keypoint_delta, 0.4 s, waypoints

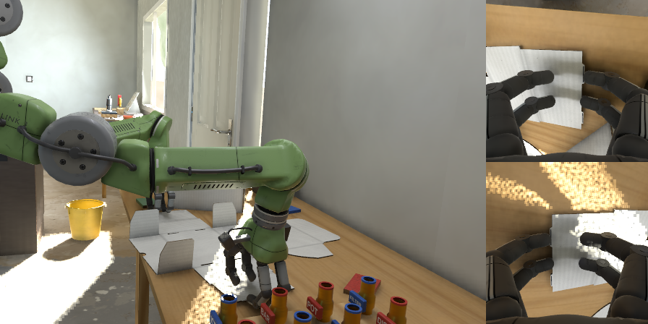R 34 362 709, -15 97 20, -56 -25 79, 33, tips 18 -26 132, 18 23 131, -18 23 131, -18 -26 131. L -217 362 1146, 10 97 -23, -41 25 88, 33, tips 18 26 132, 18 -23 131, -18 -23 131, -18 26 131. Base. Camera 372, 1 17 99, 100 -6 0

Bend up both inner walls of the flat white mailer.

R493463520488497499505507477t500506498i500500500m500500500r500504499 L514463484493497490483507516t500494498m500500500r500494498 B500500500
